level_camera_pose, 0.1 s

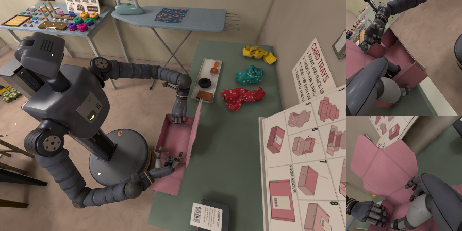R -52 715 280, 28 4 96, 96 2 -28, 55, tips 15 -1 124, 15 95 125, 6 44 74, -10 41 66, -21 39 59. L -20 768 495, 3 100 -2, 34 0 94, 4, tips 15 -41 123, 20 -61 125, 4 -59 123, -13 -65 121, -28 -59 109. Base. Camera 1605, -5 83 56, 100 6 0
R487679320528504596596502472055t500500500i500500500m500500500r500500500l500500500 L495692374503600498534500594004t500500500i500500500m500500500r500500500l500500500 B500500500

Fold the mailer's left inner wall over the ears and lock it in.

R487681320527504596596502472055 L495692374503600498534500594000t500490496i500506498m500506497
